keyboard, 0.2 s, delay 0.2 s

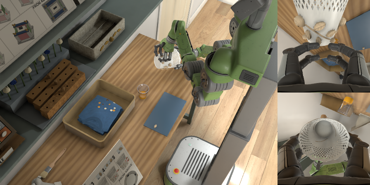R 273 1446 1432, -89 -14 -43, 37 35 -86, 112, tips 18 -64 147, 18 64 147, -18 64 147, -18 -62 147. L 175 1378 1364, -34 94 -5, 45 12 -89, 19, tips 18 18 130, 18 -18 130, -18 -18 131, -18 18 130. Base. Camera 1606, 2 78 62, 100 -3 0

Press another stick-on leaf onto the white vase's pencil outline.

R> x15 L> r4 w1
